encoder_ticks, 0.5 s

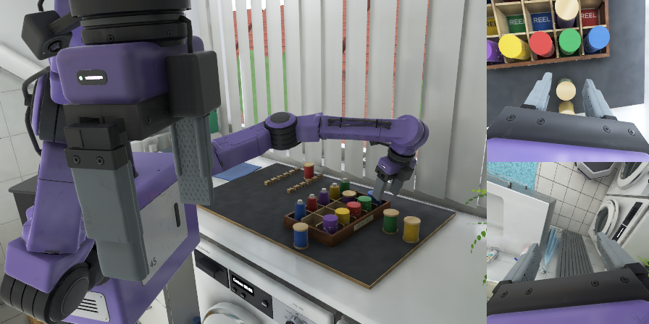R joints 162 -9 -53 59 86 -154 24, 403 -410 494, 0 0 -100, 0 100 0, 94. L joints 109 45 63 52 -39 -129 1, 575 487 129, -23 24 -94, 73 68 -1, 53. Torso joints 741. Base. Camera 546 -631 622, -32 89 -33, 95 31 -7
3892,1951,1450,2719,3032,297,2324,94,3287,2555,2767,2636,1608,585,2062,53,741,0,0,2048

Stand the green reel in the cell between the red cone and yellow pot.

3892,1951,1451,2718,3032,296,2325,94,3266,2533,2792,2600,1601,635,2037,53,741,0,0,2048
